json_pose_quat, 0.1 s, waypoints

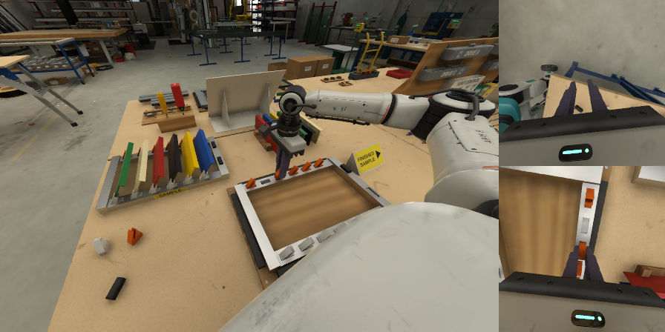R 426 -382 62, -1 0 -100, 97 -23 -1, 15. L 391 350 168, 0 0 -100, 97 22 0, 29. Base. Head -34 43. Camera 139 -47 488, 60 -41 -68, -57 -82 0
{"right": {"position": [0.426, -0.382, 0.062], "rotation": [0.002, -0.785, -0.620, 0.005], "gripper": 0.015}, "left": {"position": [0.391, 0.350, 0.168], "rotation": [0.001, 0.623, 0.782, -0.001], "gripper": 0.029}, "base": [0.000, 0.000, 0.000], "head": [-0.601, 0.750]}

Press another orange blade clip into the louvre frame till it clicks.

{"right": {"position": [0.426, -0.382, 0.048], "rotation": [-0.001, -0.782, -0.624, -0.001], "gripper": 0.000}, "left": {"position": [0.391, 0.350, 0.167], "rotation": [-0.004, 0.623, 0.782, 0.000]}, "head": [-0.599, 0.750]}
